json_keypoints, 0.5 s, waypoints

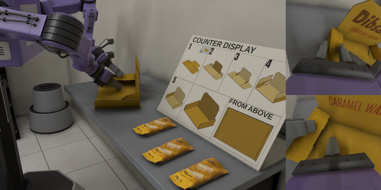R 459 4 21, 64 40 -66, 53 -85 1, 0. L 468 91 55, 74 -16 -66, -1 -97 23, 39. Base. Camera 462 -1072 386, 9 93 -35, 100 -10 0
{"right": {"points": [382.5, -43.8, 99.9, 453.8, 12.5, 20.8, 464.4, -4.5, 21.0]}, "left": {"points": [379.5, 110.4, 134.1, 467.6, 62.2, 62.2, 468.1, 119.4, 48.5]}, "base": [0.0, 0.0, 0.000]}

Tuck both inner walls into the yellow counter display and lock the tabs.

{"right": {"points": [385.4, -44.0, 89.8, 454.9, 10.8, 8.1, 465.5, -6.2, 8.2]}, "left": {"points": [382.6, 104.1, 124.7, 469.9, 62.2, 48.0, 470.2, 119.8, 39.0]}}
